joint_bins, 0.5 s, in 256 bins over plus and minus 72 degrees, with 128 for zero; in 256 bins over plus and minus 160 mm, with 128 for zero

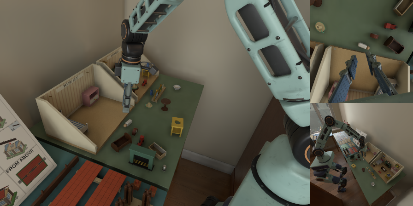R joints -23 40 -31 97 30 49 -72, 564 15 96, 5 5 -100, -77 64 -1, 28. Torso joints 320. Base. Camera 103 436 557, 50 -65 -58, -74 -66 10

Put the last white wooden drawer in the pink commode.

128 107 134 160 119 115 95 144 128 128 128 128
